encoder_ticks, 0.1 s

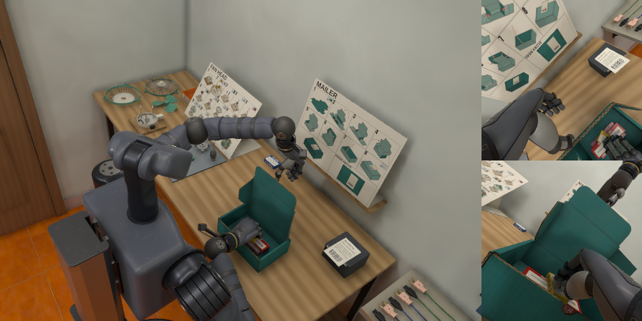R joints 20 18 -68 119 -41 -77 66, 468 10 61, 60 5 -80, 79 7 60, 0, tips 14 48 122, 22 54 127, 4 50 125, -12 47 121, -27 49 109. L joints 92 12 -70 74 71 -97 47, 587 6 275, -30 6 -95, -93 19 31, 51, tips 15 -14 124, 21 -79 125, 4 -80 125, -12 -80 122, -27 -83 110. Torso joints 670. Base. Camera -234 -599 1211, 53 54 -66, 77 -64 9
2276,2254,1279,3405,1577,1168,2805,0,14,48,122,22,54,127,4,50,125,-12,47,121,-27,49,109,3091,2186,1253,2892,2857,939,2578,51,15,-14,124,21,-79,125,4,-80,125,-12,-80,122,-27,-83,110,670,0,0,2048

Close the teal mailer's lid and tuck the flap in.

2276,2257,1277,3392,1585,1173,2814,0,15,46,122,21,46,124,4,46,124,-12,47,121,-27,49,109,3074,2207,1256,2969,2866,918,2629,51,15,-13,124,21,-80,125,4,-80,125,-12,-80,122,-27,-83,109,672,0,0,2048
